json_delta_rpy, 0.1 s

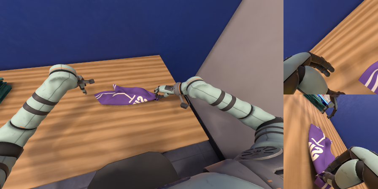R 433 -212 885, 17 19 -97, 64 73 26, 0, tips 13 37 102, 16 47 104, 3 47 104. L 563 175 911, 2 0 -100, -98 -20 -2, 45, tips 12 -11 105, 18 -68 105, 3 -69 105. Base. Head -15 45. Camera 147 -22 1340, 57 -18 -80, -26 -97 4

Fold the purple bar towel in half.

{"left": {"position": {"x": 3.1, "y": -9.3, "z": -9.6}, "rotation": {"roll": 0.1, "pitch": 1.1, "yaw": 2.8}, "grip": 0.57}}
